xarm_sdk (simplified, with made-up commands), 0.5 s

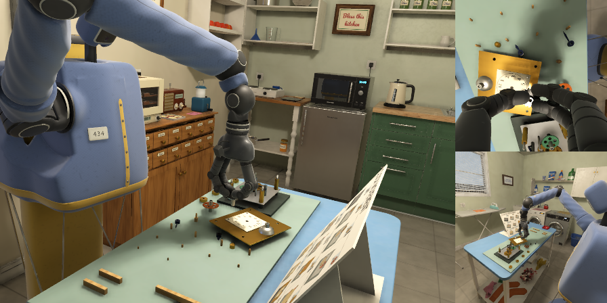R 647 7 92, 0 0 -100, -99 11 0, 2, tips 0 -14 159, 15 9 159, -15 12 160. Base. Camera 1141 -782 472, -53 81 -26, 82 57 8
arm.set_servo_cartesian([647.2, 7.5, 92.2, 179.9, 0.2, -96.4])
arm.set_gripper_position(9)
arm.move_thumb(0.0, -13.9, 159.0)
arm.move_index(15.2, 8.9, 159.3)
arm.move_middle(-15.2, 11.6, 160.3)
base.move(0.0, 0.0, 0.0)

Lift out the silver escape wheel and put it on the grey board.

arm.set_servo_cartesian([658.7, -116.8, 60.6, 179.8, -0.2, -96.4])
arm.set_gripper_position(3)
arm.move_thumb(0.0, -11.9, 157.9)
arm.move_index(15.2, 9.0, 159.2)
arm.move_middle(-15.2, 7.7, 158.8)
base.move(-0.1, 0.0, 0.0)
